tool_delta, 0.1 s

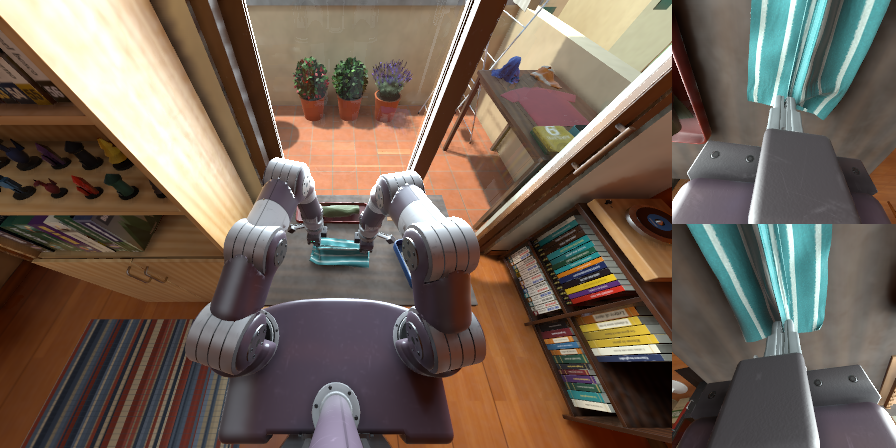R 117 851 414, 0 100 0, 8 0 100, 3. L -80 847 444, 1 100 1, -9 1 -100, 2. Base. Head 0 57. Camera 895, 0 84 54, 100 0 0

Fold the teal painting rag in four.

R498503504500499500501 L499495504500499500501 B500500500 E499500
